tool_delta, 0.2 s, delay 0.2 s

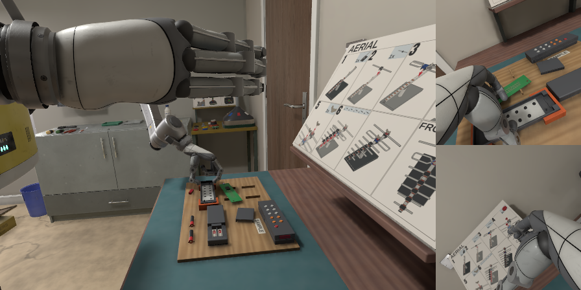R -14 -15 306, 49 14 86, 87 -1 -49, 104, tips 9 -10 133, 25 112 135, 7 113 135, -11 113 131. L -61 350 818, 4 97 -25, -100 2 -7, 25, tips 15 -22 123, 17 -79 123, 6 -47 80, -11 -43 71. Base. Camera 410, -2 25 97, 100 6 0

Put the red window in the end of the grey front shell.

R500499500500500500500 L467540481513490518484t502491499i501509500m500500500r500499500 B500500500
